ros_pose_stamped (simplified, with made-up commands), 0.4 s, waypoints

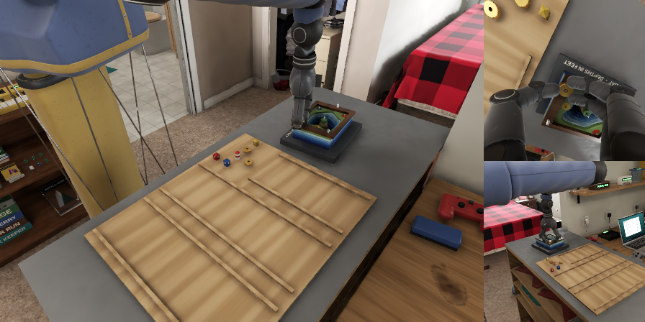R 757 53 938, 1 1 -100, -16 99 0, 11, tips 0 -18 158, 15 13 160, -15 17 159. Camera 953 -728 1438, -35 69 -63, 91 42 -4
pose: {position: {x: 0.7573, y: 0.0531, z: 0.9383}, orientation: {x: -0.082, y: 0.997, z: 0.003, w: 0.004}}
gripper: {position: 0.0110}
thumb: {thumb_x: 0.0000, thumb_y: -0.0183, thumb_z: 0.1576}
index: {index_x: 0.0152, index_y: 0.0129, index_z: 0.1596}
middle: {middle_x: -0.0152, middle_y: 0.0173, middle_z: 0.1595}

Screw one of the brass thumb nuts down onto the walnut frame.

pose: {position: {x: 0.7572, y: 0.0546, z: 0.9371}, orientation: {x: 0.305, y: 0.952, z: 0.001, w: -0.001}}
gripper: {position: 0.0000}
thumb: {thumb_x: 0.0000, thumb_y: -0.0115, thumb_z: 0.1540}
index: {index_x: 0.0152, index_y: 0.0086, index_z: 0.1581}
middle: {middle_x: -0.0152, middle_y: 0.0104, middle_z: 0.1560}
